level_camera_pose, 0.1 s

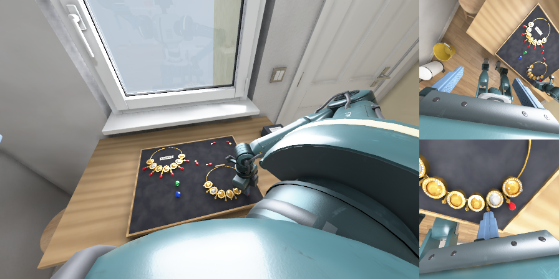R 154 561 270, 19 97 -14, 63 -1 78, 0. L -344 126 100, 0 100 0, 77 0 64, 110. Base. Head -39 44. Camera 1403, 0 69 72, 100 0 0
R538640318519597486563499578000 L414532275500600500577500564110 B500500500 E500500

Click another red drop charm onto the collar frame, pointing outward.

R538643318519597486563499578000 E501500
